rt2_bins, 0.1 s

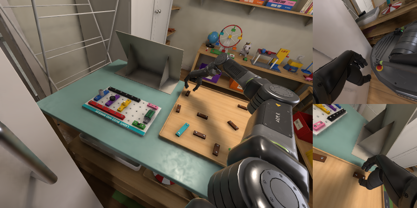R 429 -712 824, 1 0 -100, 98 19 1, 31, tips 15 24 125, 24 69 126, 6 69 126, -10 40 66, -21 39 60. L 23 255 439, 5 -16 -99, -84 53 -13, 31, tips 15 -23 124, 21 -70 126, 4 -70 125, -12 -71 122, -28 -73 109. Base. Head -45 34. Camera 152 -65 1245, 47 -58 -66, -69 -71 14

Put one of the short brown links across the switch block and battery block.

0 129 125 124 127 129 137 180 128 129 128 128 127 128 128 128 128 128 128 128 128 128 128 128 128 128 128 128 128 173 128 128 128 128 128 128 128 128 128 128 128 128 128 128 128 128 128 128 128 128
